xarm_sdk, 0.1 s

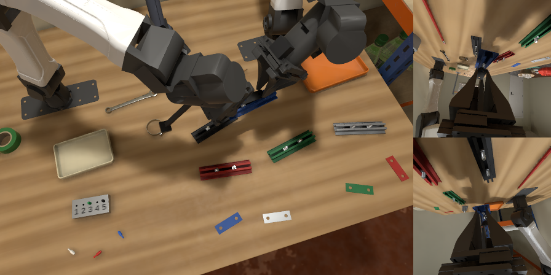R 272 93 98, -11 68 -72, -98 -18 -2, 15. L 256 173 120, 14 -69 -72, 98 21 -1, 19. Camera 532 -24 639, -37 9 -93, 29 96 -2
right.set_servo_cartesian([272.0, 92.9, 97.6, -178.8, 43.6, -79.0])
right.set_gripper_position(170)
left.set_servo_cartesian([256.5, 173.4, 120.4, -179.2, 44.3, 102.5])
left.set_gripper_position(217)

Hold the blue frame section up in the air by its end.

right.set_servo_cartesian([271.9, 92.9, 97.6, -178.7, 43.6, -79.1])
right.set_gripper_position(56)
left.set_servo_cartesian([256.6, 173.4, 120.4, -179.1, 44.3, 102.6])
left.set_gripper_position(199)
